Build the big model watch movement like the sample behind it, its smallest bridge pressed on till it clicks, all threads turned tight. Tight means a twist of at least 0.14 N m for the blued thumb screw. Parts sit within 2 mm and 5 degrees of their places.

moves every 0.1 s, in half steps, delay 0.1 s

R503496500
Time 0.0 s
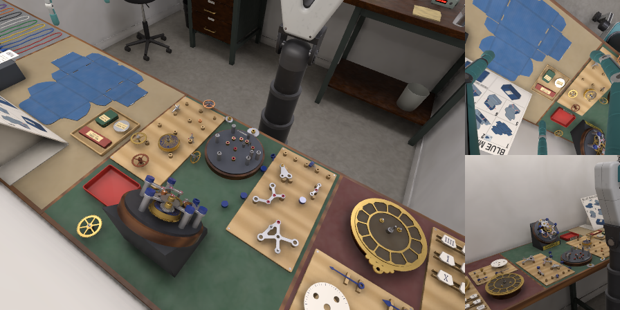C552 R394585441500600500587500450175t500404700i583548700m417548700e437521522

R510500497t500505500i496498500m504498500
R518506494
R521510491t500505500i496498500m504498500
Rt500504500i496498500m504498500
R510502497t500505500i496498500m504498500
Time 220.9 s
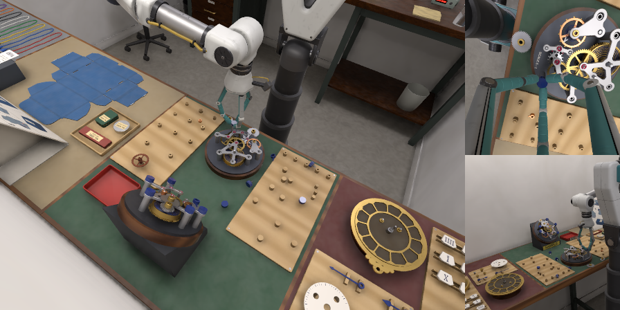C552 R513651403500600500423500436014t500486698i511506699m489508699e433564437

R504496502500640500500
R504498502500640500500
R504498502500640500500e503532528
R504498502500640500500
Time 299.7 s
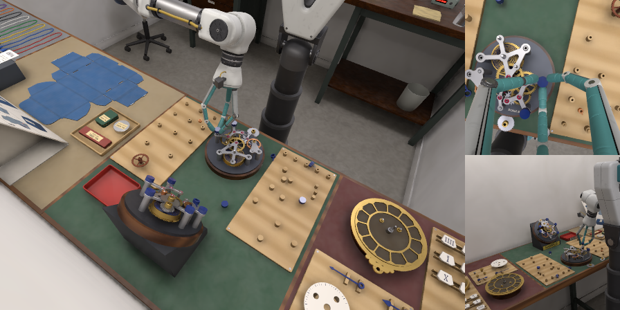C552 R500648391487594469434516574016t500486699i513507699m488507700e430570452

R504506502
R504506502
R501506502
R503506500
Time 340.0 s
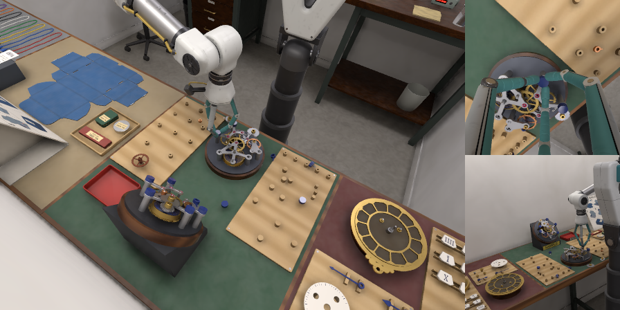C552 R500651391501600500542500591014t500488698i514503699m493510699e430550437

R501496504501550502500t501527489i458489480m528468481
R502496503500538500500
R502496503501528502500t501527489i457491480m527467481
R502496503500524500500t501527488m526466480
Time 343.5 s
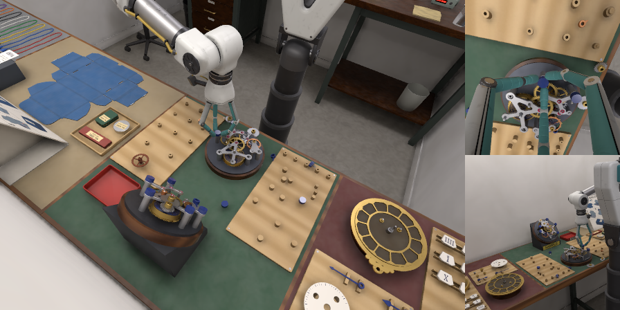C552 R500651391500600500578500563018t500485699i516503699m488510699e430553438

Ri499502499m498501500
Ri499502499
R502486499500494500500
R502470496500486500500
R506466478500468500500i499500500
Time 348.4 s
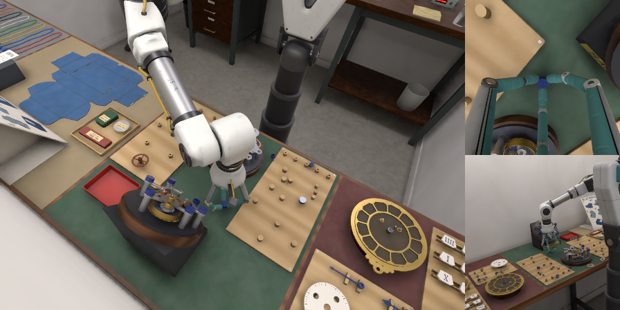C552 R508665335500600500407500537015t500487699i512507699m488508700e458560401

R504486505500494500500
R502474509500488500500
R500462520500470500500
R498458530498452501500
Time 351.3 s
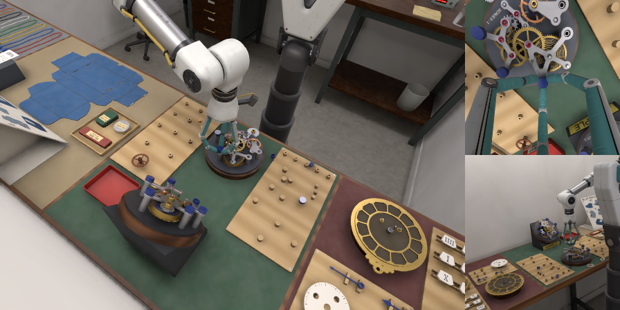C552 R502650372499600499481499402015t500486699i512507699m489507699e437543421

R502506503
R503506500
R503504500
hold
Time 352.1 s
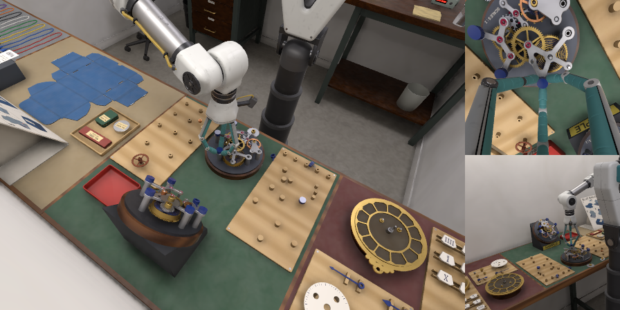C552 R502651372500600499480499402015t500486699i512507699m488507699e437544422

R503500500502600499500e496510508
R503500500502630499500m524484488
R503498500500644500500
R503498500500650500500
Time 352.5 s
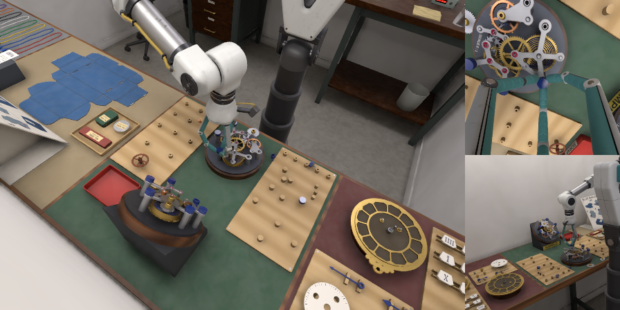C552 R502651373500600500435500424014t500487699i512506699m489508699e437546422

R503498500500652500500
R503500500500652500500e496516511
R503498500500652500500
R503498500501652502500
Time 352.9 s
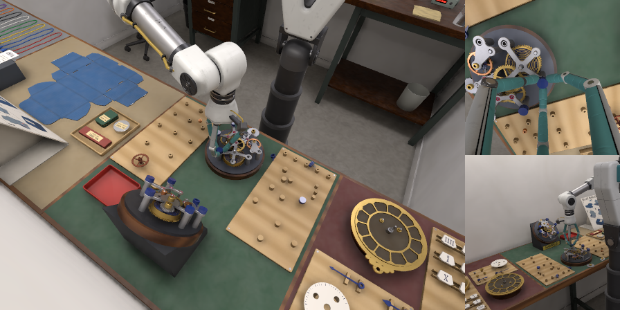C552 R502651372501600500400501495014t500487699i512506699m489508699e436549424

R503500500500652500500i475488489
R503500500500652500500
R503498500500652500500
R503498500500652500500
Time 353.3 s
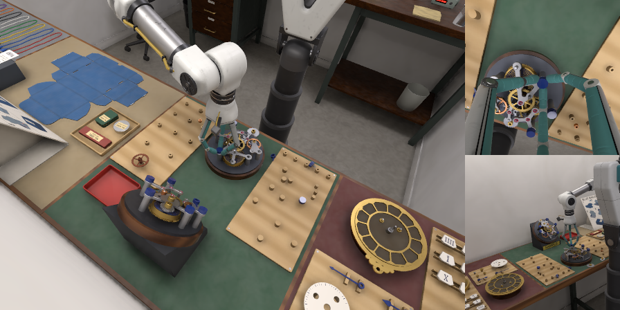C552 R502651372500600500428500570014t500487699i512507699m489508699e436552425

R503498500500652500500e500520510
R503498500500652500500m523483489
R503498500500652500500
R503500500500652500500
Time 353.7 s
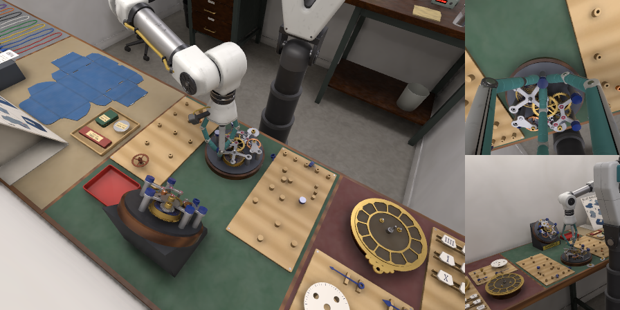C552 R502651372500600500502500600014t500487699i512507699m489508699e436556427

R503500500500652500500
R504498499500652500500e501526512
R503498500500652500500
R504498499500652500500
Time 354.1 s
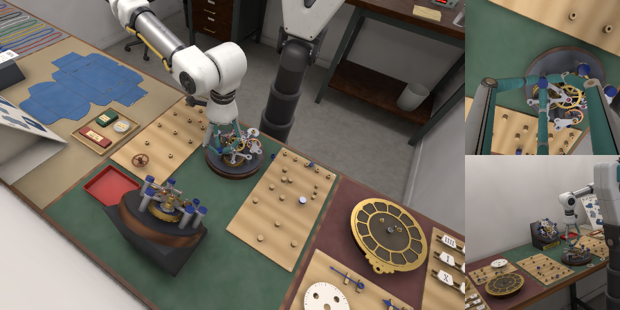C552 R502651372500600500574500567014t500487699i512507699m489507699e436560429

R503498500500654500500
R504500499500654500500e503524510
R504500499500648500500t500513495i481491492m518487492
R504498499500616500500t500505499i493497498m506495498
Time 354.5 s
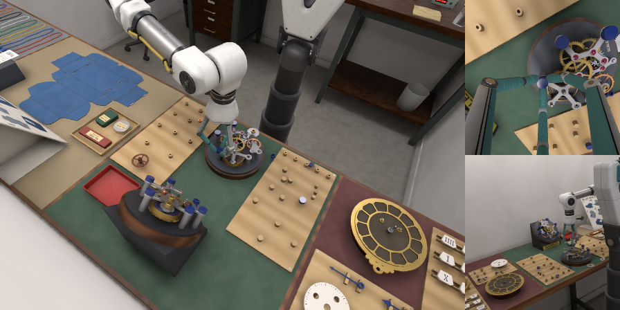C552 R502651372500600500600500491014t500487699i512507699m489507699e436564430

R503498500500580500500t500499500i500501500m499500500
R503498500500544500500i501501500m499501500
Rt500499500i501502500m498501500
Rt500499500i501502500m498501500
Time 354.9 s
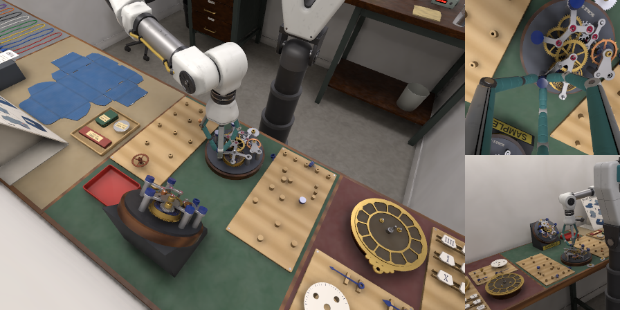C552 R502651372500600500587500450018t500484699i514507699m487508700e437567431

Rt500498500i502502500m497501500
Rm498501500
Rm498501500
R503498500500496500500t500499500
R503498500500478500500i501500500
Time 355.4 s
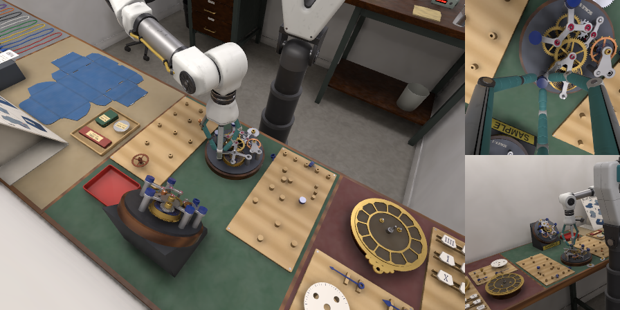C552 R502651372500600500586500448024t500482699i516509699m484510700e437567431

R503496500500458500500t500499500m499500500
R501496502501440502500
R501496502501428502500
R503494500500408500500
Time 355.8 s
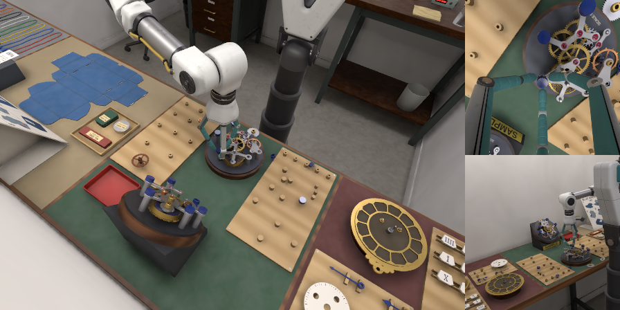C552 R502651372500600500595500468026t500481699i517509699m483510700e437566431

R503494500500386500500e494474495
R503494500500370500500
R503496500500360500500
R503496500500358500500
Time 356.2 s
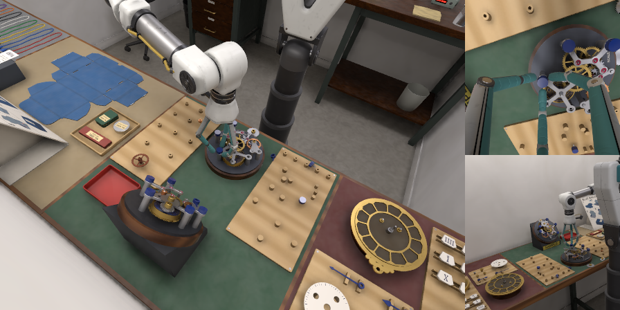C552 R502651372500600500596500527026t500481699i517509699m483510700e436563429

R504496502500356500500e495470494
R503496500500356500500
R503498500500354500500
R503498500500356500500
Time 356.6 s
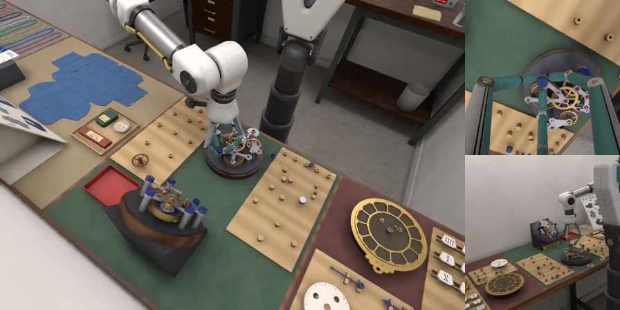C552 R502650372500600500550500587026t500481699i517509699m483510700e436559428

R502498503500356500500
R503496500498356501500e496472495
R503498500500356500500
R503498500500356500500
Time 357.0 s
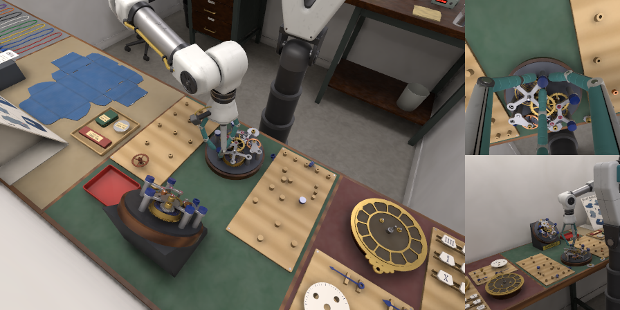C552 R502650372500600500475500597026t500481699i517509699m483510700e436555426

R503498500500356500500
R501498502500354500500
R501498502500354500500e498476497
R503498500500354500500
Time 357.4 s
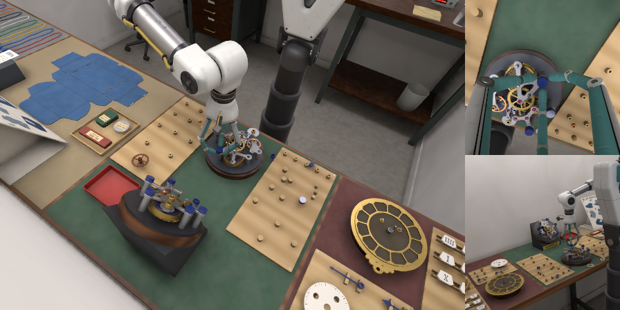C552 R502650372500600500414500551026t500481699i517509699m483510700e436552425

R503498500500356500500
R503498500500356500500
R504498502500356500500
R503498500500356500500e499478496
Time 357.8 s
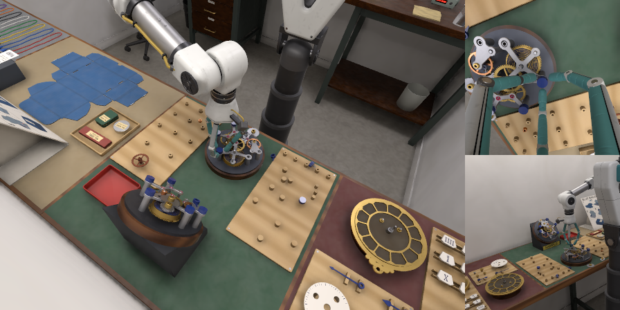C552 R502650372500600500403500476026t500481699i517509699m483510700e436548424

R503498500500356500500
R503498500500356500500
R503498500500356500500
R501500502500356500500
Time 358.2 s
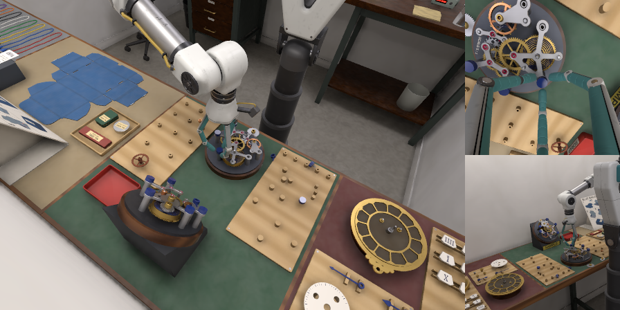C552 R502650372500600500447500415026t500481699i517509699m483510700e437545422

R503500500500354500500
R503500500500354500500e504484495
R503500500500360500500t500502500i498499500m503498500
R503500500500390500500t500504500i496498500m505497500
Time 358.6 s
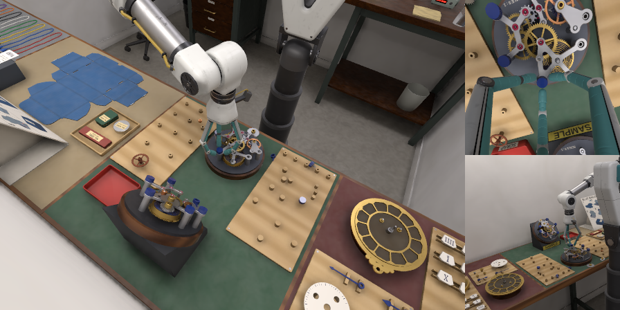C552 R502651372500600500523500403026t500481699i517509699m483510700e437543421

R504502502500424500500t500504500i496498500
R504502502500458500500t500504500i496498500m505497500
Rt500499500i496497500m501499500
Rt500504499i495497498m506497498
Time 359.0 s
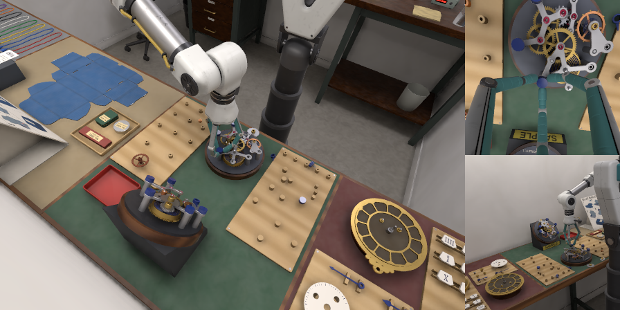C552 R502651372500600500560500420018t500485700i513508700m487507700e438542421

Rt500511496i487492494m516492493
R501498502t500518494i480488491m522488490
Rt500514495i485491493m518490492
R503498500500506500500t500513496m517490493
R503496500500542500500t500512496
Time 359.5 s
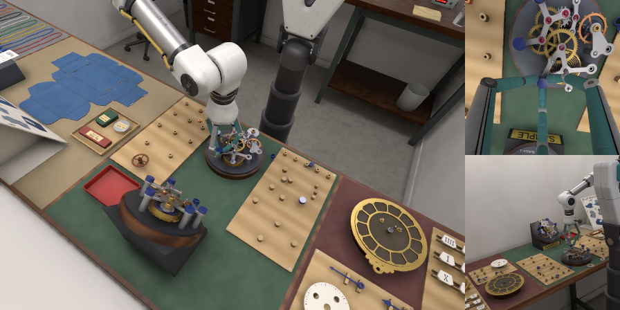C552 R502651372500600500561500421015t500486699i512507699m488507699e438542421

R503496500501584502500i484491494
R503496500501620502500e496508505
R504496502501636502500
R504496502498642501500
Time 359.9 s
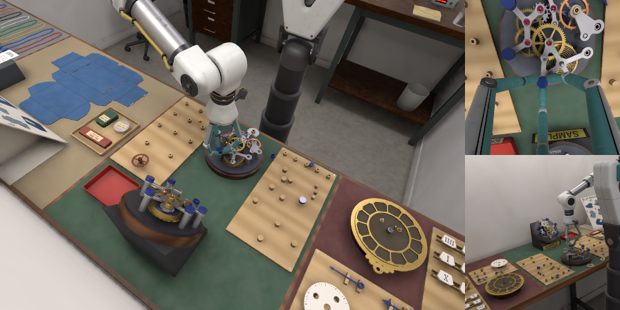C552 R502651372500600501523501403015t500486699i512507699m489507699e437543421

R504496502498644501500
R503496500500644500500
R503496500500644500500
R503496500500644500500e496516511
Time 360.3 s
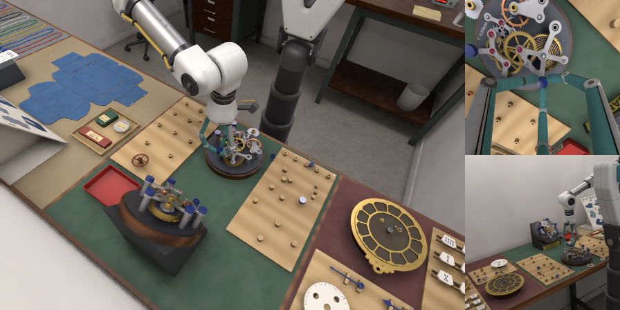C552 R502651372500600500449500414015t500486699i512507699m489507699e437545422

R503496500500644500500t500513495i482490492m518488492
R504496499500646500500t500512496i483491493m516489493
R503496500500646500500
R503496500500646500500
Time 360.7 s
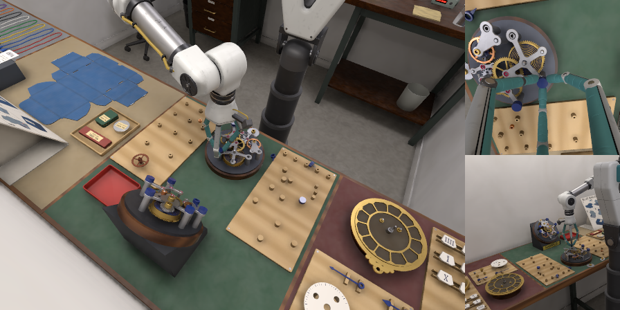C552 R502651372500600500403501475015t500486699i512507699m489507699e436548423

R503496500500644500500t500513496i482490493m518488492e495518514
R504496499500644500500
R504496499500644500500
R504496499501644502500t500514495i481489492m519487491
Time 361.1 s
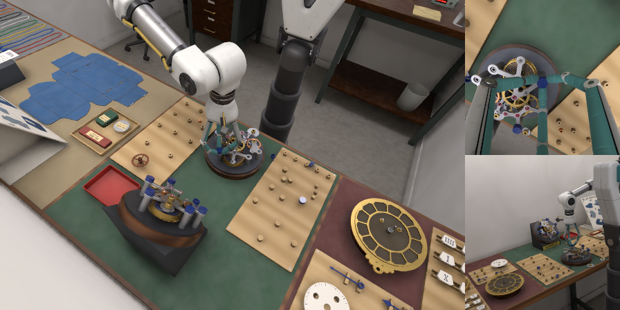C552 R502651373501600500413501550015t500486699i512507699m488507699e436551425

R503496500501644502500t500515495i479488491m521486490
R503496500501646502500t500517493i476486489m524485488e497518512
R503496500498646501500
R503496500498646501500t500514495i480488491m520487491
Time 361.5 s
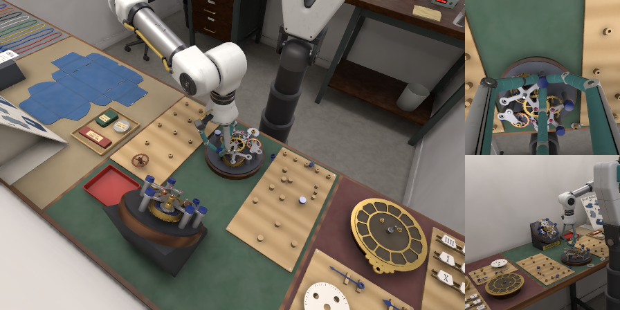C552 R502651373500600500473500596014t500487698i512507699m489507699e436555426

R503496500498644501500t500511497i484490493m516488493
R503496500500644500500e498522514
R503496500500644500500
R502496499500644500500t500513495i482490492m517488492
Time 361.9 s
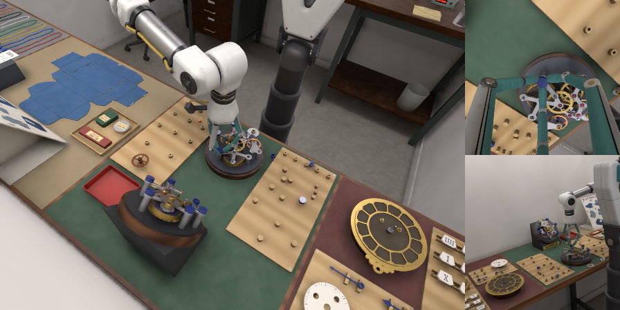C552 R502651373500600500548500587015t500486699i512507699m489507699e436559428

R502496499500646500500t500512496i483491493m516489493
R503496500500646500500i482490492m517488492e500524513
R503496500500646500500i483491493m516488493
R503496500500644500500t500513496i481489492m518487492
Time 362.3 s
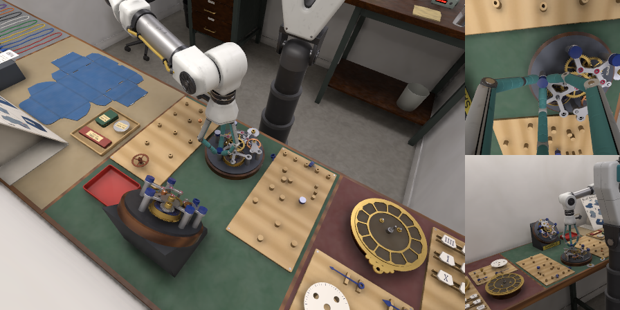C552 R502651372500600500596500528015t500486699i512507699m489507699e436563429

R503496500500638500500t500509497i487493495m512491495
R503496500500610500500t500503499i495498498m504497498
R503496500500578500500t500499500i500501500m499500500
Rt500499500i501501500m499501500
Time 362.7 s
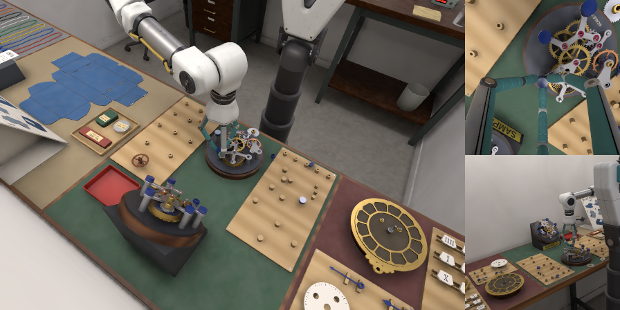C552 R502651372500600500592500460016t500485699i513507699m489507699e437567431

R504498502500520500500t500499500i501501500m498501500
Rt500498500i502501500m498501500
Rm498501500
R503498500
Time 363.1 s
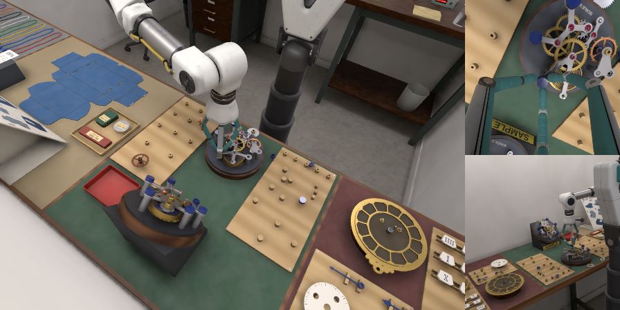C552 R502651372500600500586500449021t500483699i515509699m486509699e437568431

Ri501501500m498501500e497490500
Rt500499500m498501500
hold
Ri501500500m499500500
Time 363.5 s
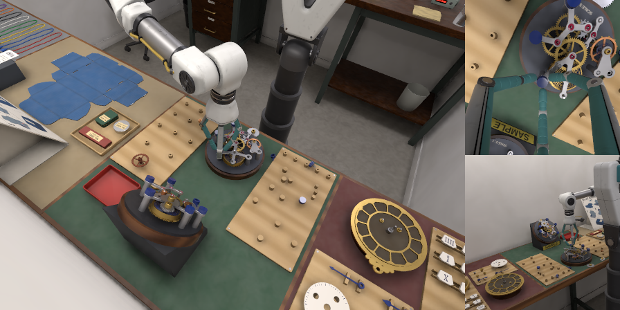C552 R502651372500600500586500448024t500482699i516510699m484510700e437567431

R502498503501494502500t500499500
R502498503501458502500
R501498502500414500500
R503496500500380500500
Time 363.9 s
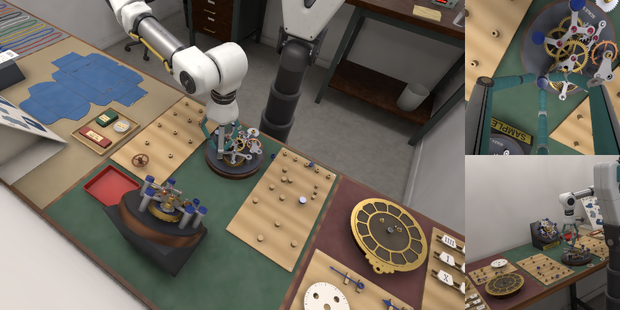C552 R502651373500600500591500457026t500481699i517510700m484510700e437567431

R503496500500364500500
R503496500500358500500
R503496500500356500500e495472494
R503496500500356500500
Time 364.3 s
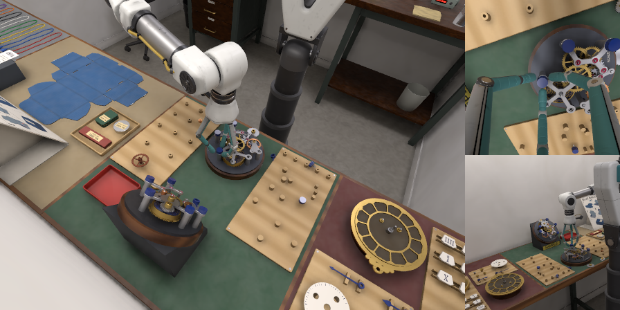C552 R502651372500600500596500527026t500481699i517510700m484510700e436564430

R503496500500356500500
R504496502500356500500e495470494
R503496500498356501500
R503498500498356501500
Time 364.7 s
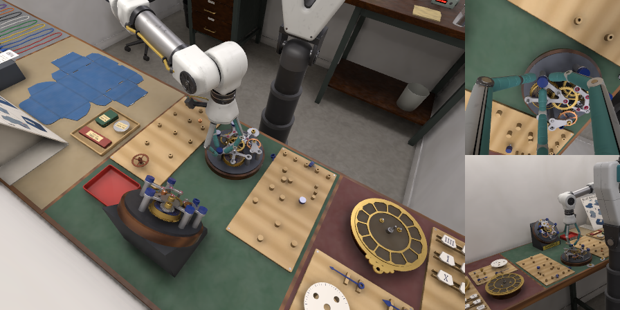C552 R502651372500600500550500587026t500481699i517510700m484510700e436559428

R501498502500356500500
R503498500500356500500
R501498502500356500500e498472494
R503498500500356500500
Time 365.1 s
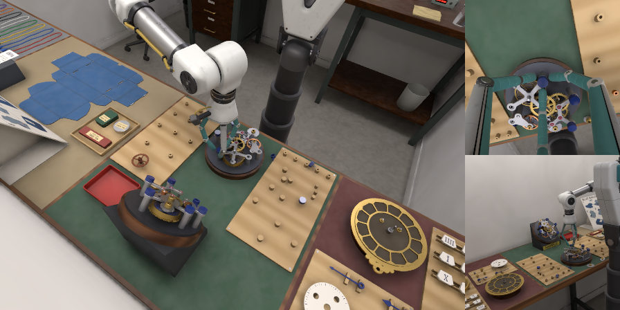C552 R502651372500600500475500597026t500481699i517510700m484510700e436555427

R503498500500356500500
R504498502500356500500
R503498500500354500500
R503498500500354500500
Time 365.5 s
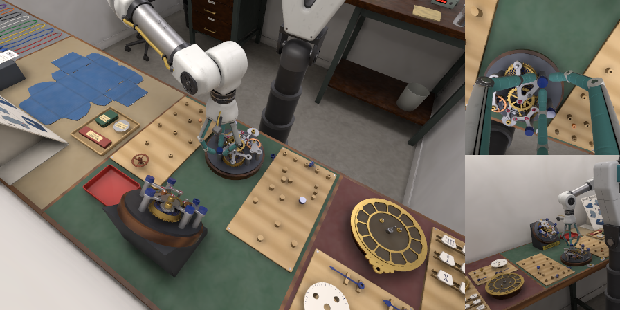C552 R502651372500600500414500551026t500481699i517510700m484510700e436552425

R503498500500354500500e499478496
R503496500500356500500
R503496500500356500500
R501498502500356500500
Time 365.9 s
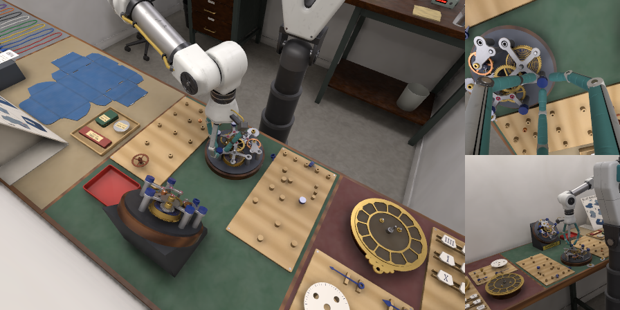C552 R502651372500600500403500476026t500481699i517510700m484510700e436548424

R501498502500356500500
R501500502500356500500e501478494
R504500502500356500500
R503500500500356500500
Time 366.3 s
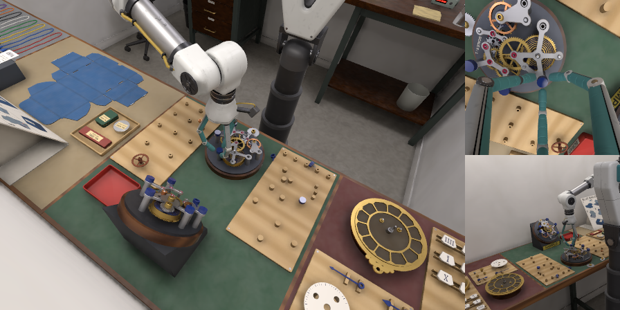C552 R502651372500600500448500415026t500481699i517510700m484510700e437546423

R503500500500356500500
R503500500500356500500
R503500500500360500500t500502500i497499500m502498500
R504500502500388500500t500504500i496498500m504497500
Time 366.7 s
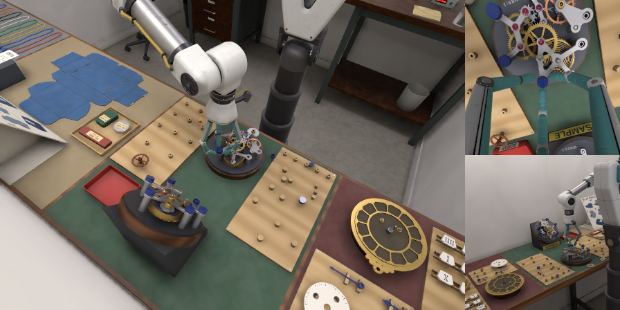C552 R502651372500600500522500402026t500481699i517510700m484510700e437543421

R504500502500422500500i496497500m504497500
R504500502500458500500t500504500i496497500m505498500
Rt500504500i496497500m501500500
Rt500501500i498499499m503499499
